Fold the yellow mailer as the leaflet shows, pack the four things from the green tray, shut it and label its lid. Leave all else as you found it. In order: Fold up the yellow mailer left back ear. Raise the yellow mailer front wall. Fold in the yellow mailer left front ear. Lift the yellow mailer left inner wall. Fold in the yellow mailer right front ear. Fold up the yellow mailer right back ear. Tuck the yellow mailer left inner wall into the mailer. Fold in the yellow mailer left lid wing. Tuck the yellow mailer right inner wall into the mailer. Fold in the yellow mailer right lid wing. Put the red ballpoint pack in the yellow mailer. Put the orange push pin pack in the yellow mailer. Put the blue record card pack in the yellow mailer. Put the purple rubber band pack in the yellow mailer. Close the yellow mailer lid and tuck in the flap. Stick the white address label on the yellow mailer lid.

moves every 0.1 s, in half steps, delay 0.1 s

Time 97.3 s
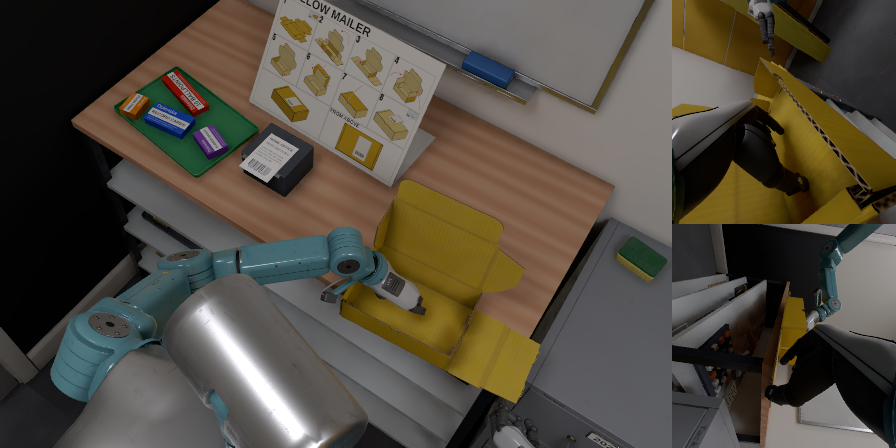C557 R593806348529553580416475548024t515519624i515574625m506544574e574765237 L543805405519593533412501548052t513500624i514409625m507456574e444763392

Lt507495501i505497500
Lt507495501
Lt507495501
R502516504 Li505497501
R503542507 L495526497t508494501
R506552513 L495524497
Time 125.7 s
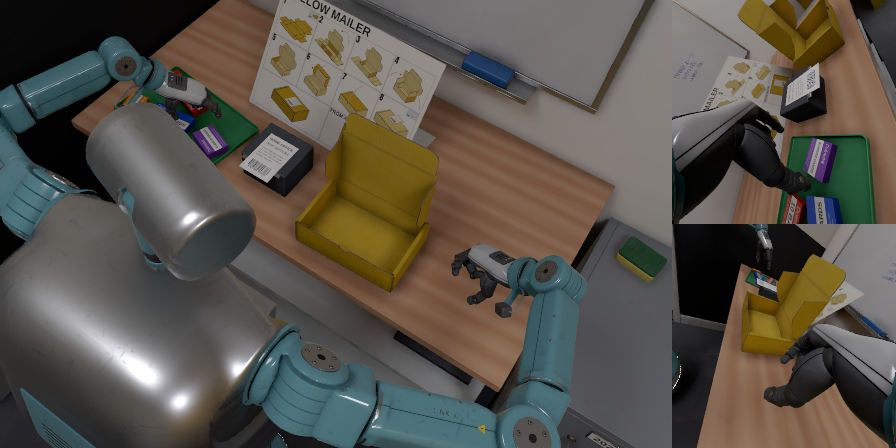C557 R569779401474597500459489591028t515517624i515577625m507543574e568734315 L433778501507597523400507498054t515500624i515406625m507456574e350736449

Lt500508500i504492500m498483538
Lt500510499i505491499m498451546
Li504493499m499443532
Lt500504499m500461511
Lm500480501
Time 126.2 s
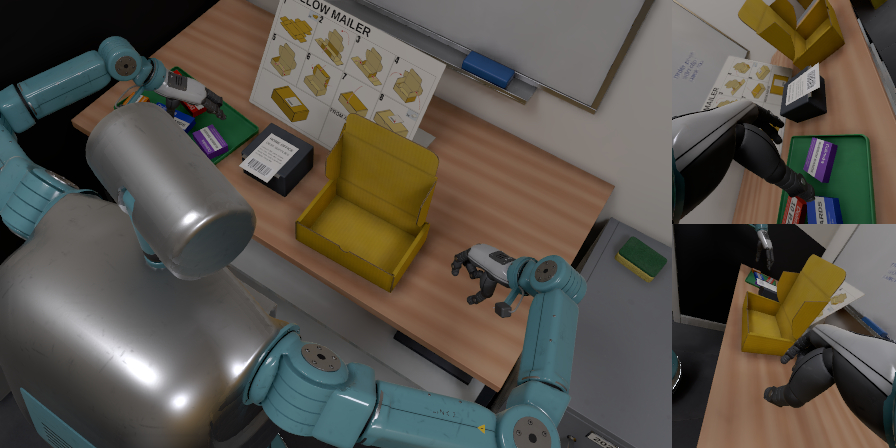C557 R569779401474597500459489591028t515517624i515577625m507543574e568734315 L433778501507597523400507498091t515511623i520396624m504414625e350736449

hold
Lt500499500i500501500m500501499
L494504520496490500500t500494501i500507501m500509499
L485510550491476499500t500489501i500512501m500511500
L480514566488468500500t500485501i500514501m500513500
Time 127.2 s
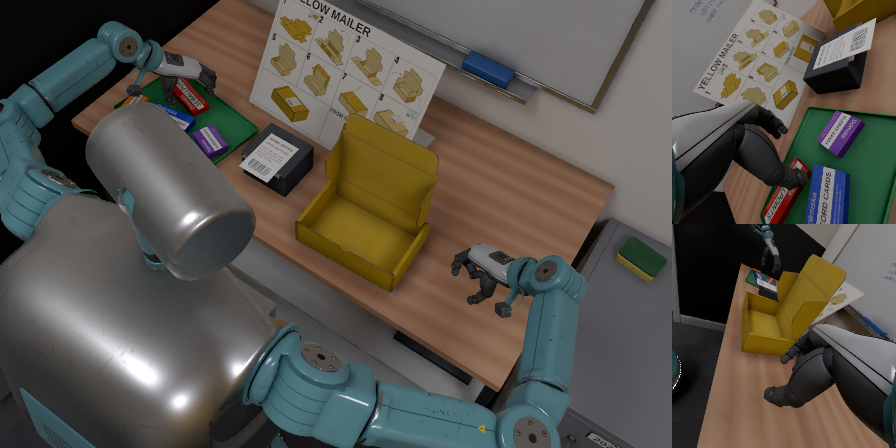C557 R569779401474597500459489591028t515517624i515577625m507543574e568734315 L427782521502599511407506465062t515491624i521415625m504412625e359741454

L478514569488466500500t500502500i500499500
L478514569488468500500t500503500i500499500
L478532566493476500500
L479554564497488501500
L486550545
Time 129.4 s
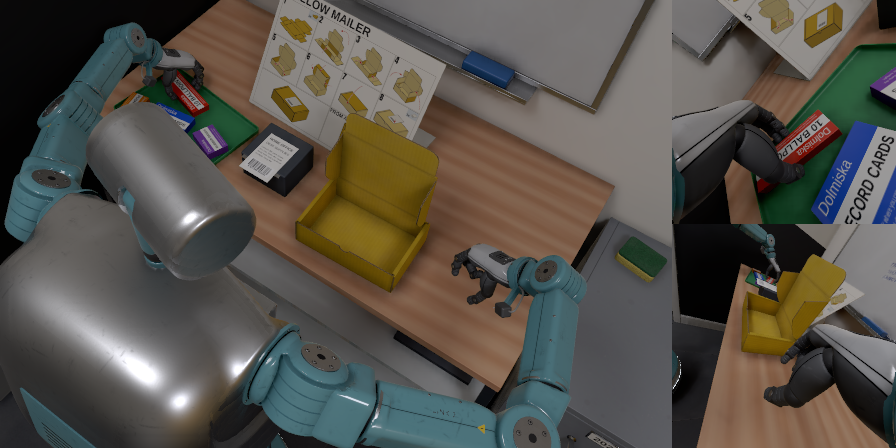C557 R569779401474597500459489591028t515517624i515577625m507543574e568734315 L418803544500600500422500438046t515484624i521423626m504422625e385744463

Lt501489498i500506499m500503499
Lt501491498i500506499m500504499
Lt501491499i500507499m500504500
hold
Li500507499m500504500
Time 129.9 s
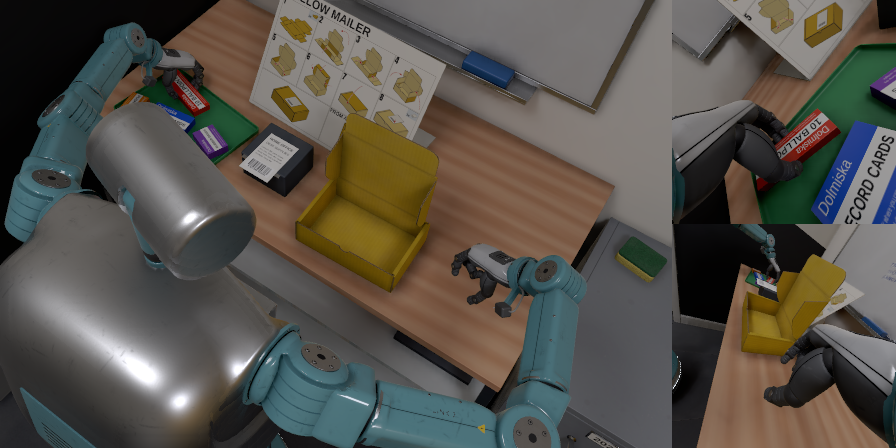C557 R569779401474597500459489591028t515517624i515577625m507543574e568734315 L418803544500600500422500438041t515480624i521424625m504424625e385744463

hold
hold
L500474500
L503446495
L515432479
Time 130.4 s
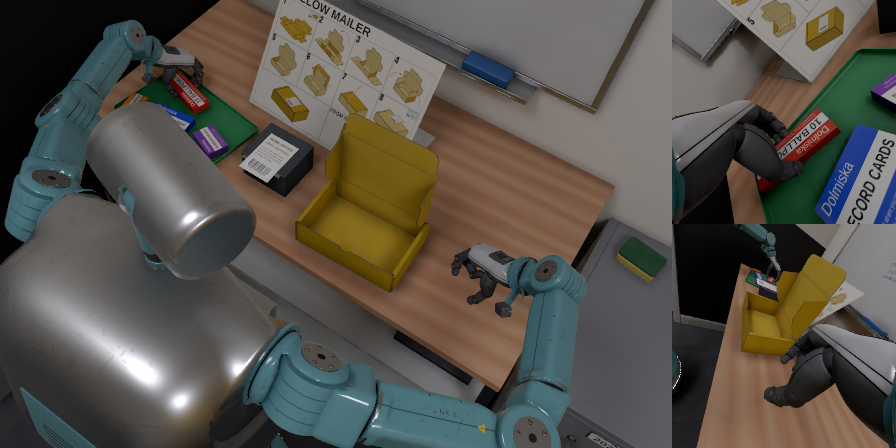C557 R569779401474597500459489591028t515517624i515577625m507543574e568734315 L419799544500600500422500438040t515480624i521425625m504424625e384743463

L529436457500498500500
L544450433500494500500e432500476
L553464415500492500500e437498477
L557472408498494499500
L557474408498494499500
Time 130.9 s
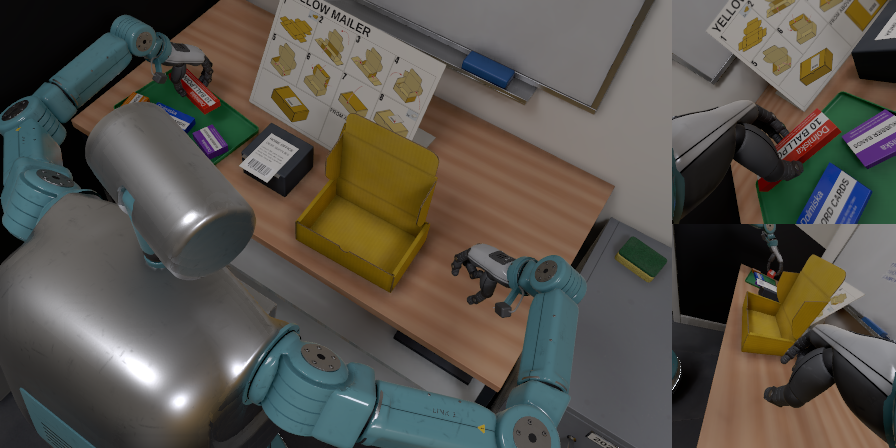C557 R569779401474597500459489591028t515517624i515577625m507543574e568734315 L429786528499600501424500435040t515480624i521425625m504424625e368743458

L559472409498492499500
L559472409498492499500
L557478408499494497500
L557486408502494497500
L558492407503492495500
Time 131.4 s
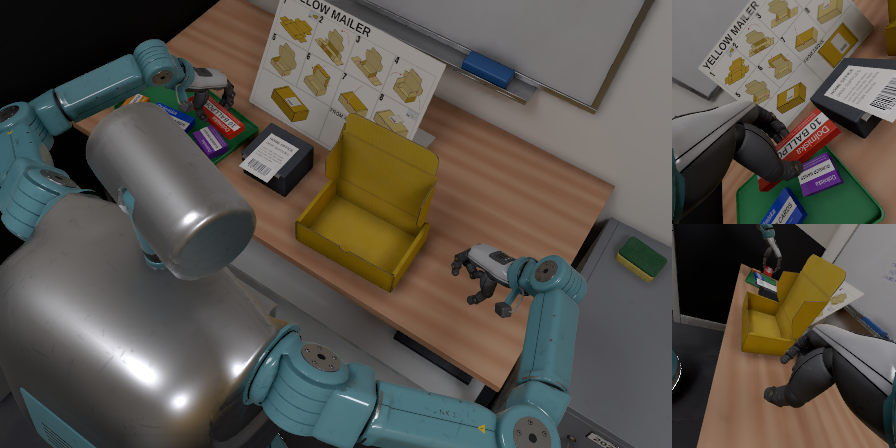C557 R569779401474597500459489591028t515517624i515577625m507543574e568734315 L444780504500600501429501430040t515480624i521425625m504424625e362744455

L560496408504492493500
L560500408506492494500
L558500407505492496500
L558500407505492496500
L558500407505492496500
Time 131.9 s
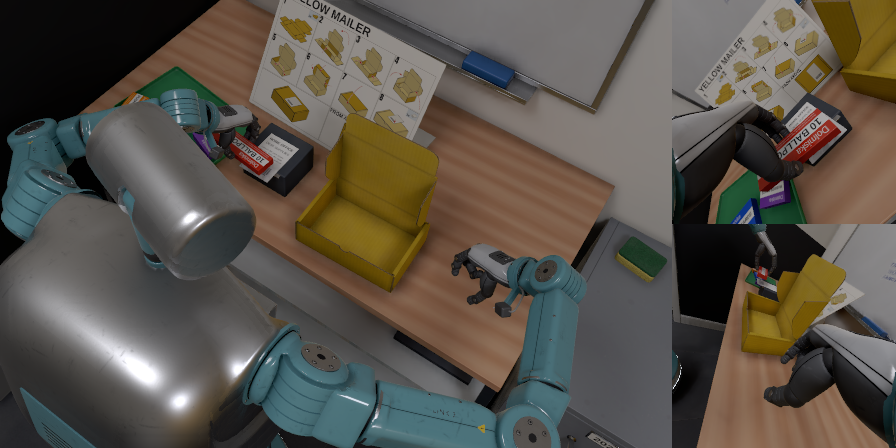C557 R569779401474597500459489591028t515517624i515577625m507543574e568734315 L460779479504600507435508425040t515480624i521425625m504424625e370752454

L558500407505492496500e575542493
L559500409505492496500e586538490
L569500420502494497500
L581502430497494501500
L590504438496492502500
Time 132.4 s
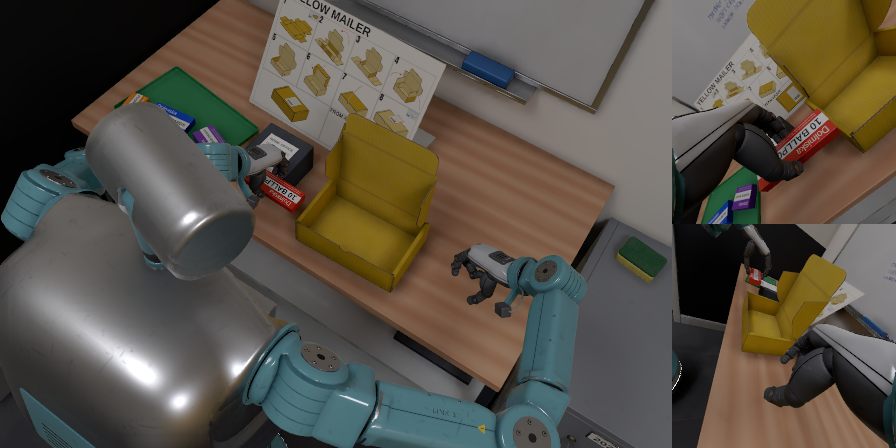C557 R569779401474597500459489591028t515517624i515577625m507543574e568734315 L478779456507599511441513420040t515480624i521425625m504424625e392764451

L593506442495494504500
L595506451493494503500e609498469
L598506457493496503500e602490469
L601510466491496504500e597482466
L604514477491498504500
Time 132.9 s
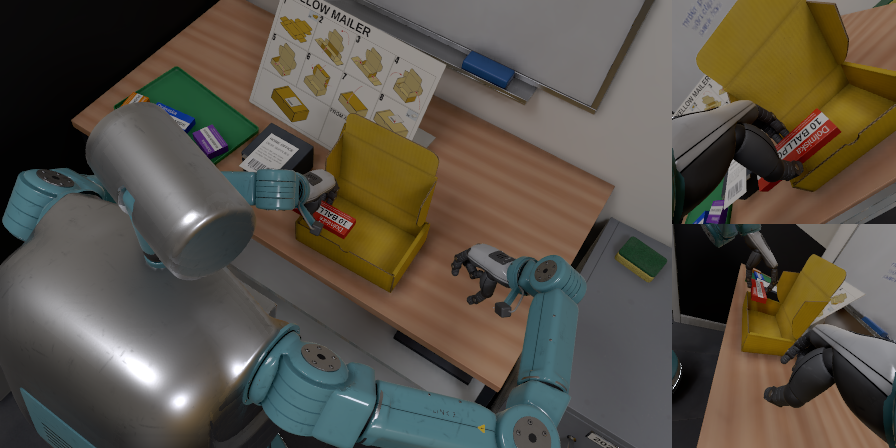C557 R569779401474597500459489591028t515517624i515577625m507543574e568735315 L506781441502600504446505416040t515480624i521425625m504424625e429764441

L593526490492500505500e569470477
L574538502493500503500e547464496
L542528508e523474505
hold
hold
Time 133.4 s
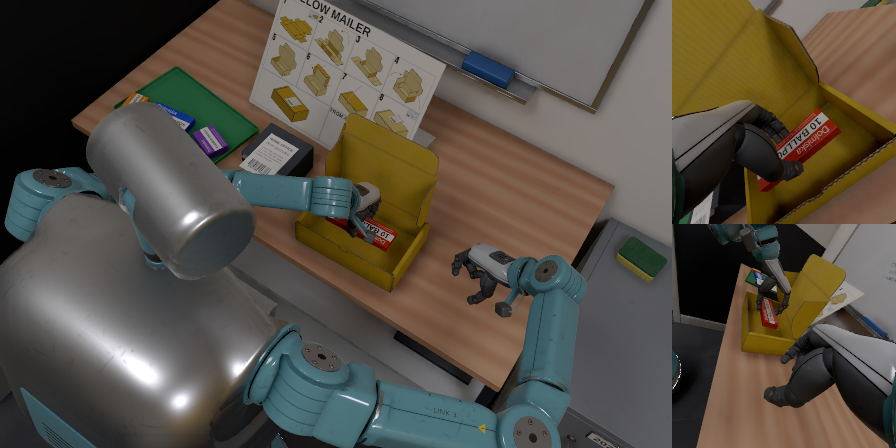C557 R569779401474597500459489591028t515517624i515577625m507543574e568734315 L522787440499600500446499416040t515480624i521425625m504424625e440758438

hold
L499528502e494498510
L500554500e490502508
L499560502e489512498
L500554500e491516492
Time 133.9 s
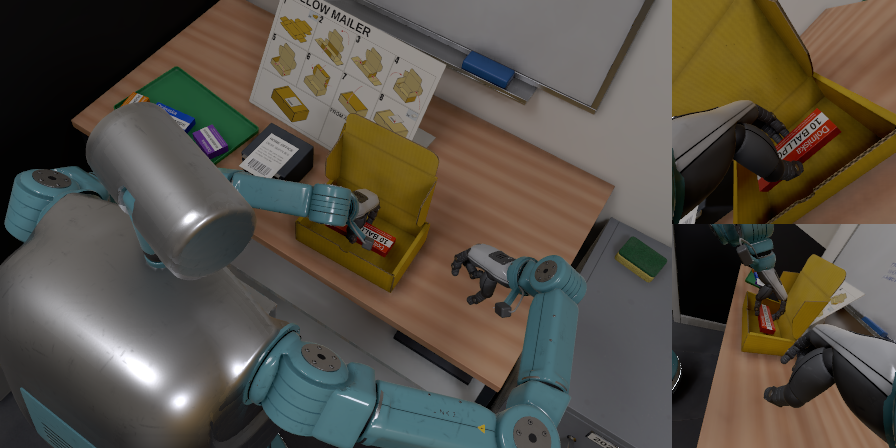C557 R569779401474597500459489591028t515517624i515577625m507543574e568734315 L522795440500600500446500416040t515480624i521425625m504424625e439758440

L500542500
L498532499
L498516499
L500504500
hold
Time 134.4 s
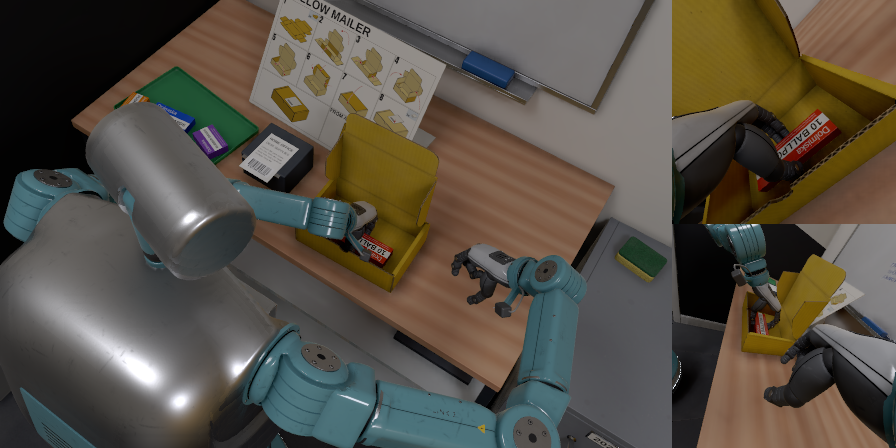C557 R569779401474597500459489591028t515517624i515577625m507543574e568734315 L522803440500600500446500416040t515480624i521425625m504424625e437761438

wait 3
L500498500500498500500
Lt499491498m500504498
hold
L501500498
hold
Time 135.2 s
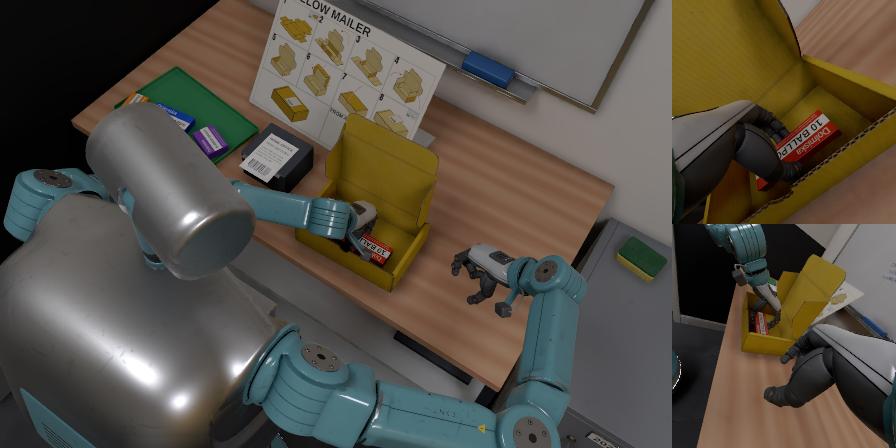C557 R569779401474597500459489591028t515517624i515577625m507543574e568734315 L522803440500600500447500415040t514481624i521425625m504425624e437761438

hold
Lt501495500i500503500m500502500
L502500501t501500500i500500501m500500501
L501500503t500501500i500499500m500499500
L501492503t500501500i500498500m500498500
L502456504t500502499i500498499m500498499
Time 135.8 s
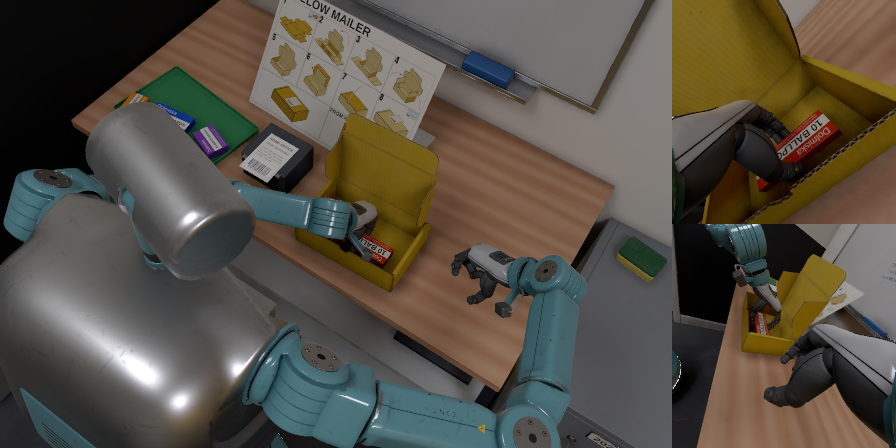C557 R569779401474597500459489591028t515517624i515577625m507543574e568734315 L522803440500600500447500415043t515482624i521424625m504424625e438761438

L500420504t500503500i500497500m500497500
L481416504503500499500t500509500i500492500m500492500
L456430506506500499500t500514500i500487500m500486500e479484534
L427450507507500500500t500515500i500486500m500486500
L405468504508500498500
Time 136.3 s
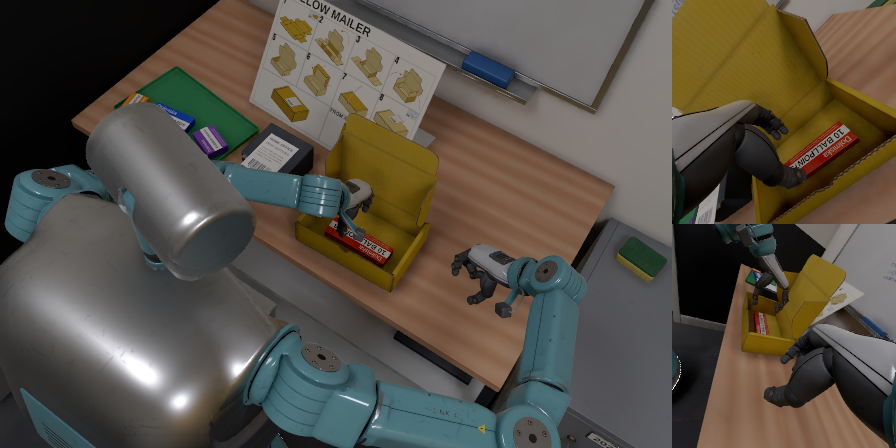C557 R569779401474597500459489591028t515517624i515577625m507543574e568734315 L516785442501600503447503415066t515494624i521412625m504412625e437757443

L396478508508498498500
L396482515509498501500
L402488533510496504500e422498534
L408494549510496506500e417490535
L410498557509494508500e413486530
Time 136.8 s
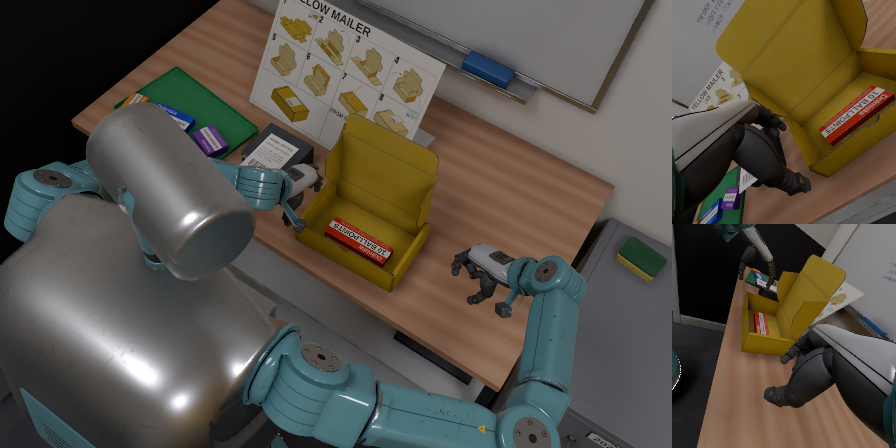C557 R569779401474597500459489591028t515517624i515577625m507543574e568735315 L489779447502599511448511415080t515501624i521406625m504406625e417759452

L410498557507494507500e410484524
L414498562505496510500e408480523
L418500567501496513500e413474519
L422500572499496513500e416468514
L424500573499496513500e418464507
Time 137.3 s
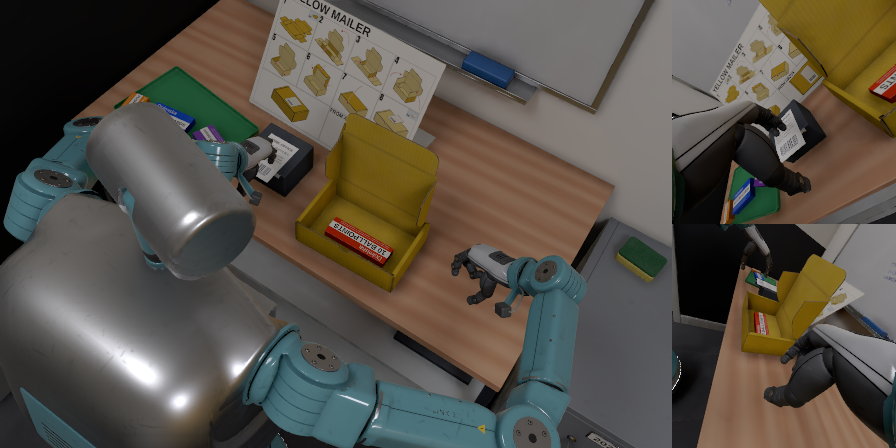C557 R569779401474597500459489591028t515517624i515577625m507543574e568735315 L466779464493598516451510414080t515501624i521406625m504406625e393754459

L424500573498496515500
L422500572498496515500
L423500574499494513500
L423500574499494513500
L422504572499496513500
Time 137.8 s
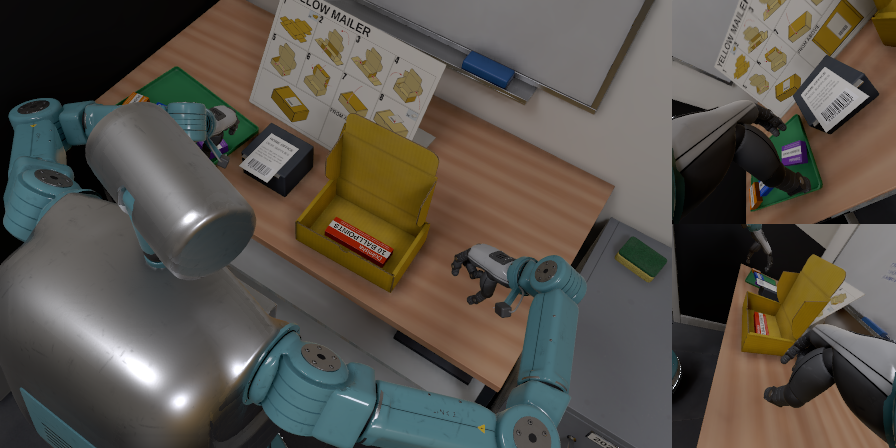C557 R569779401474597500459489591028t515517624i515577625m507543574e568734315 L444779484479597513454502411080t515501624i521406625m504406625e372744459

L423508570500496512500
L422512572504496509500
L422512572506498509500
L423514570506498509500e460468485
L423514570505496508500e468470487
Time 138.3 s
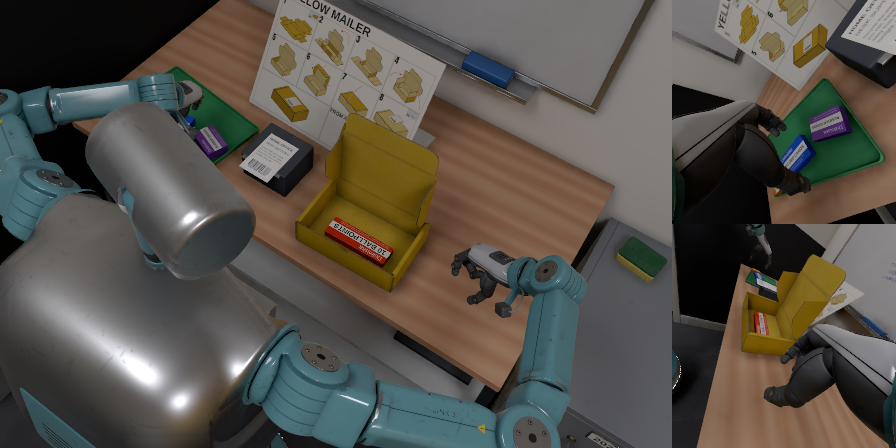C557 R569779401474597500459489591028t515517624i515577625m507543574e568734315 L423781503469594514456499410080t515501624i521406625m504406625e357736455

L422514572505496508500
L423516570505496510500
L423516570505498510500
L424520568505498508500
L432538564
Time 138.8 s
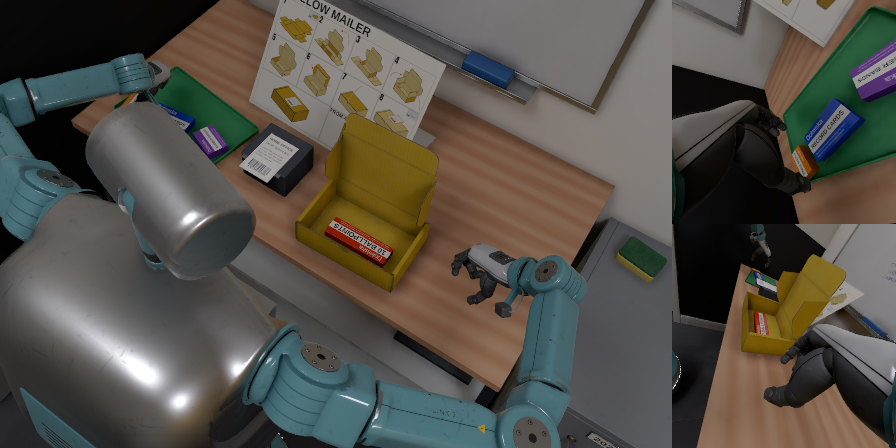C557 R569779401474597500459489591028t515517624i515577625m507543574e568734315 L401785523461591517459499409080t515501624i521406625m504406625e351730452

L440554555
L464540532502500501500
L489514510
hold
hold
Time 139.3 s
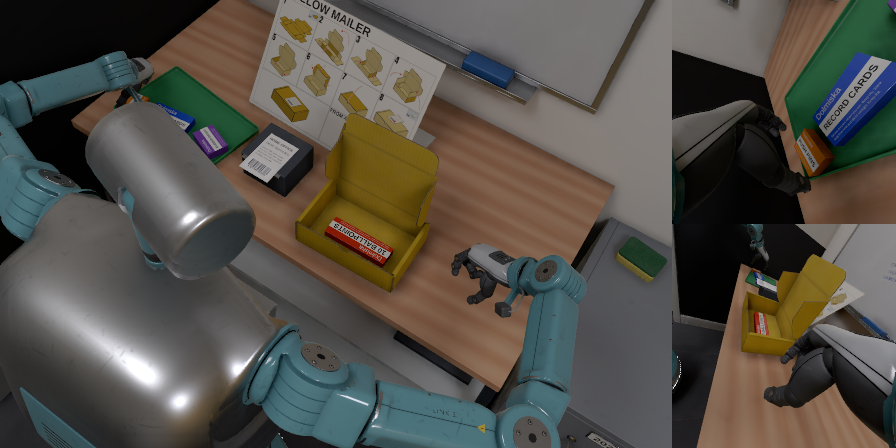C557 R569779401474597500459489591028t515517624i515577625m507543574e568734315 L391793532460590518460500409080t515501624i521406625m504406625e350732451

hold
hold
L498520499500498500500
L498540499500496500500
L498544499
L500536500
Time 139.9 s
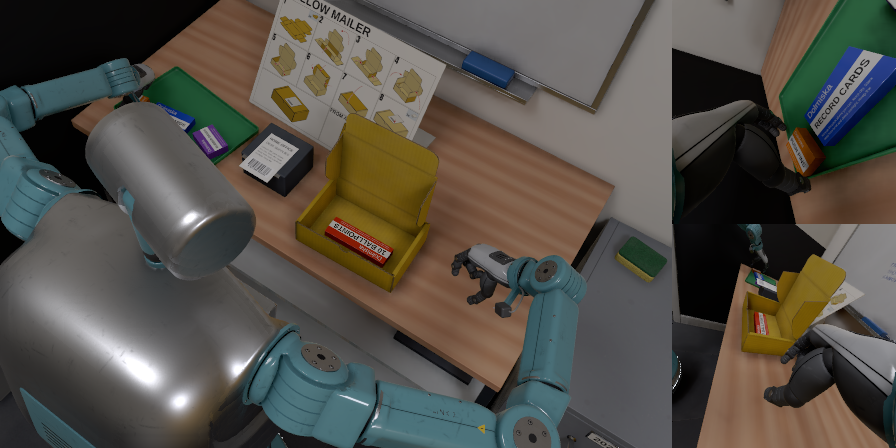C557 R569779401474597500459489591028t515517624i515577625m507543574e568734315 L391799532460590517461500408080t515501624i521406625m504406625e351734451

L500522500
hold
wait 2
Lt501493500i500506500m500506500
Lt501487500i500511500m500512500
Lt500487500i500512500m500513500
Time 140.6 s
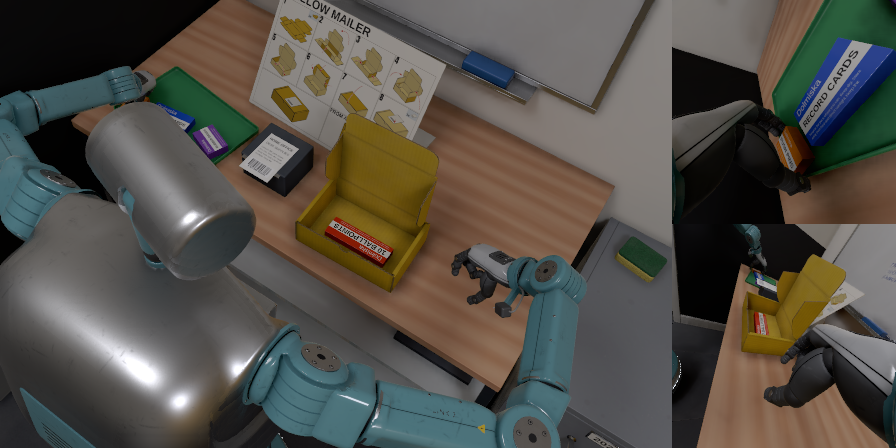C557 R569779401474597500459489591028t515517624i515577625m507543574e568734315 L391803532460590517461500408077t515500624i521407625m504407625e353736451

Lt500498500i500501500m500500501
Lt501494500i500503500m500501500
Lt501490500i500505500m500502500
Lt501488500i500508500m500505500
Lm500503500
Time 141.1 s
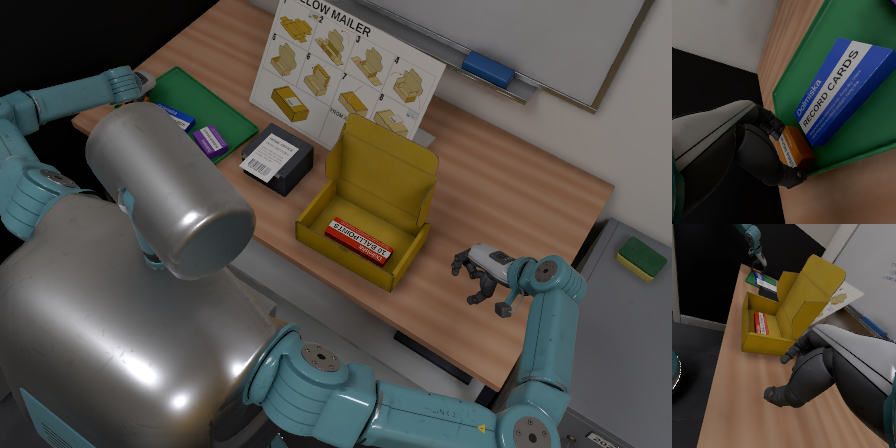C557 R569779401474597500459489591028t515517624i515577625m507543574e568734315 L391803532460590517461500408057t515489624i521417625m504416625e353736451

Lt501489499i499507499m500504499
Lt501488499
hold
Lt502488499i500506500m500503500
hold
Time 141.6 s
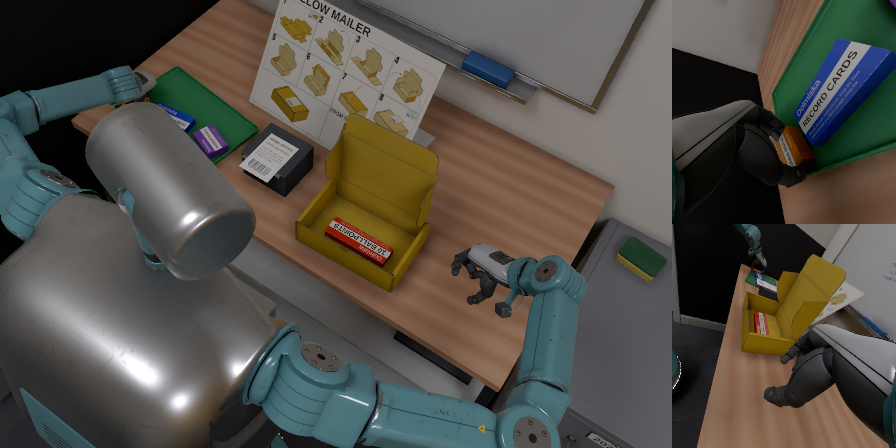C557 R569779401474597500459489591028t515517624i515577625m507543574e568734315 L391803532460590517461500408055t514489625i521419625m504418625e353736451

hold
L500474500
L504448498
L521436482500506500500
L539440463500514500500
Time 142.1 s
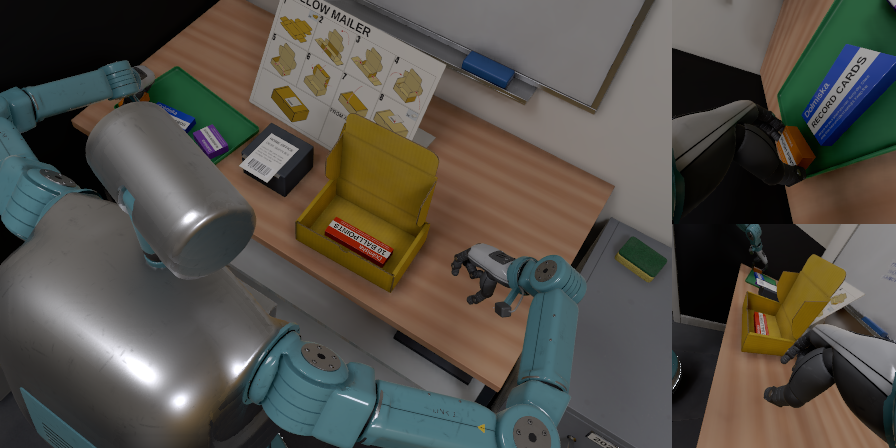C557 R569779401474597500459489591028t515517624i515577625m507543574e568734315 L391797532460590517461500408055t515488624i521418626m504417625e351734451

L557454446500522500500
L572470434500530500500
L578480428500532500500
L577482426500532500500e499490502
L577482426497532501500
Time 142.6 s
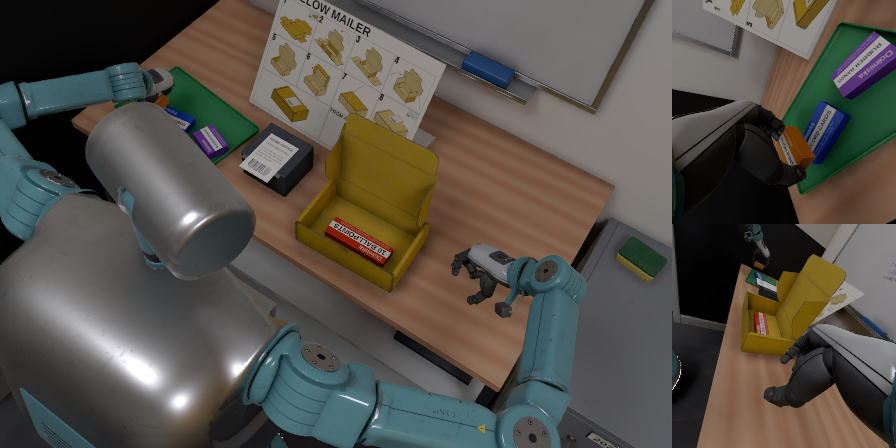C557 R569779401474597500459489591028t515517624i515577625m507543574e568734315 L407786517464590526442501419055t515488624i521418626m504417625e348729450

L576480427498534499500
L576480427498534499500
L576480427500532500500
L578482428500534500500t500489499
L577486430500534500500
